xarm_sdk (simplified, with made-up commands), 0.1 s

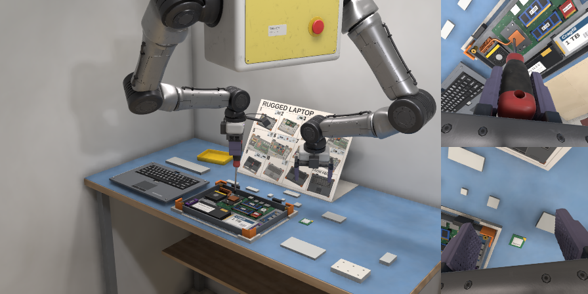R 171 -282 119, 14 -11 -98, -61 -79 0, 94. L 326 -76 198, 0 0 -100, -83 55 0, 31. Base. Camera -1155 753 829, 83 -43 -34, -47 -88 -1
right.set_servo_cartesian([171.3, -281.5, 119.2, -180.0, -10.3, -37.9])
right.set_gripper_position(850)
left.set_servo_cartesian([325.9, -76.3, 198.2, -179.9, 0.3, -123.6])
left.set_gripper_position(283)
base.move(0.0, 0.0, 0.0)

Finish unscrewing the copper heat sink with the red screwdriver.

right.set_servo_cartesian([171.2, -281.7, 119.0, -180.0, -10.2, -37.9])
left.set_servo_cartesian([328.5, -81.5, 198.9, -180.2, 0.3, -154.1])
left.set_gripper_position(201)
